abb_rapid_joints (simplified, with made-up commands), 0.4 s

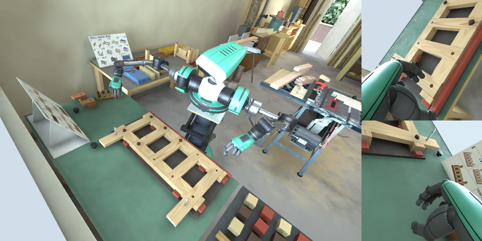R joints 107 112 -87 94 117 -71 -50, 378 -572 88, 1 -1 -100, 88 48 0, 30, tips 15 24 124, 24 69 125, 7 70 126, -10 40 66, -22 39 59. L joints 54 89 -21 120 106 -70 -10, 458 294 168, 2 0 -100, -75 66 -1, 67, tips 15 -6 124, 24 -88 125, 6 -88 125, -10 -40 66, -22 -39 60. Torso joints 162. Base. Camera 1159 236 849, -71 -27 -65, -47 87 16
T_ROB_R: MoveAbsJ [106.5,112.4,-86.7,94.1,116.8,-70.7,-50.3], v10, fine, tool0;
T_ROB_R: g_MoveTo 30.3;
T_ROB_R: Set_thumb [15.0,24.2,124.2];
T_ROB_R: Set_index [24.0,69.4,125.1];
T_ROB_R: Set_middle [6.6,69.6,125.5];
T_ROB_R: Set_ring [-10.1,40.0,66.2];
T_ROB_R: Set_little [-21.8,39.0,59.3];
T_ROB_L: MoveAbsJ [54.4,89.3,-21.0,119.7,105.7,-70.3,-10.1], v10, fine, tool0;
T_ROB_L: g_MoveTo 66.8;
T_ROB_L: Set_thumb [15.0,-5.9,124.5];
T_ROB_L: Set_index [23.6,-87.7,125.2];
T_ROB_L: Set_middle [5.9,-87.7,125.2];
T_ROB_L: Set_ring [-10.1,-40.3,66.2];
T_ROB_L: Set_little [-21.6,-38.9,59.6];
Set_torso [161.9];
Set_base [0.0,0.0,0.0];

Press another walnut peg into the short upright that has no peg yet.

T_ROB_R: MoveAbsJ [106.5,110.7,-86.1,74.1,121.2,-81.2,-68.0], v300, fine, tool0;
T_ROB_R: g_MoveTo 30.0;
T_ROB_R: Set_thumb [14.9,24.0,124.2];
T_ROB_R: Set_index [24.0,70.0,125.1];
T_ROB_R: Set_middle [6.5,69.5,125.6];
T_ROB_R: Set_ring [-10.2,39.9,65.4];
T_ROB_R: Set_little [-21.3,39.5,59.0];
T_ROB_L: MoveAbsJ [54.4,89.2,-20.9,119.7,105.6,-70.4,-10.1], v10, fine, tool0;
T_ROB_L: g_MoveTo 67.1;
T_ROB_L: Set_thumb [15.0,-6.2,124.5];
T_ROB_L: Set_index [23.6,-88.2,125.2];
T_ROB_L: Set_middle [5.9,-87.8,125.2];
T_ROB_L: Set_little [-21.4,-38.8,59.6];
